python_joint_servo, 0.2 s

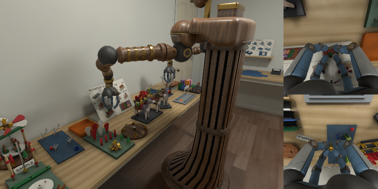R joints 80 84 -106 119 77 -78 -4, 536 -439 154, 1 0 -100, 70 71 0, 18, tips 0 -17 179, 18 0 179, 0 20 178, -19 0 178. L joints 60 92 -117 105 86 -64 -4, 628 373 112, -1 0 -100, -65 76 0, 34, tips 0 27 178, 27 0 179, 0 -26 178, -26 0 179. Torso joints 386. Base. Camera -379 1232 711, 58 -73 -35, -79 -61 -2
right.servo_j([1.393, 1.471, -1.850, 2.069, 1.336, -1.368, -0.075])
right.gripper.move(0.018)
right.move_thumb(0.000, -0.017, 0.179)
right.move_index(0.018, 0.000, 0.179)
right.move_middle(0.000, 0.020, 0.178)
right.move_ring(-0.019, 0.000, 0.178)
left.servo_j([1.039, 1.611, -2.036, 1.826, 1.493, -1.113, -0.075])
left.gripper.move(0.034)
left.move_thumb(0.000, 0.027, 0.178)
left.move_index(0.027, 0.000, 0.179)
left.move_middle(0.000, -0.026, 0.178)
left.move_ring(-0.026, 0.000, 0.179)
torso.move(0.386)
base.move(0.000, 0.000, 0.000)

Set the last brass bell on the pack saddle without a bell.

right.servo_j([1.402, 1.531, -1.764, 2.100, 1.433, -1.419, -0.077])
right.gripper.move(0.002)
right.move_thumb(0.000, -0.009, 0.175)
right.move_index(0.007, 0.000, 0.173)
right.move_middle(0.000, 0.010, 0.173)
right.move_ring(-0.009, -0.001, 0.173)
left.servo_j([1.040, 1.612, -2.035, 1.827, 1.493, -1.114, -0.074])
left.move_index(0.027, 0.000, 0.178)
left.move_middle(0.000, -0.027, 0.179)
